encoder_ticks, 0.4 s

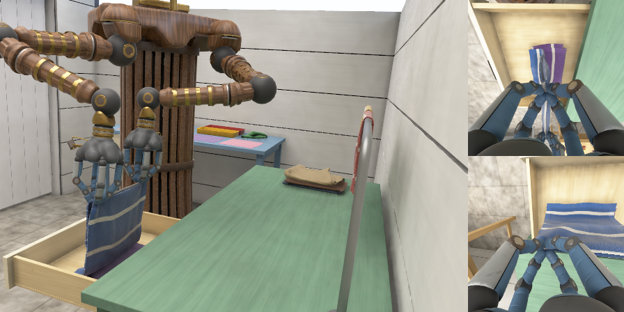R joints 74 91 -114 120 68 -71 -32, 563 -447 956, 11 -14 -98, 12 99 -12, 10, tips 0 -15 177, 13 -3 177, -3 14 177, -14 3 178. L joints -5 77 -101 106 65 -79 18, 422 -270 956, 11 -13 -98, 12 99 -12, 5, tips 0 15 177, 14 -4 177, 0 -9 174, -9 2 174. Torso joints 422. Base. Camera 1643 -673 1343, -82 53 -22, 53 85 7
2888,3089,753,3410,2825,1244,1682,10,0,-15,177,13,-3,177,-3,14,177,-14,3,178,1994,2926,903,3255,2793,1150,2252,5,0,15,177,14,-4,177,0,-9,174,-9,2,174,422,0,0,2048

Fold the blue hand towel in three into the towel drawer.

2851,3060,742,3375,2805,1245,1693,0,0,-8,173,3,0,171,1,3,171,-3,0,170,2017,2917,879,3245,2779,1175,2230,0,0,8,174,4,0,171,0,-4,171,-4,0,171,422,0,0,2048
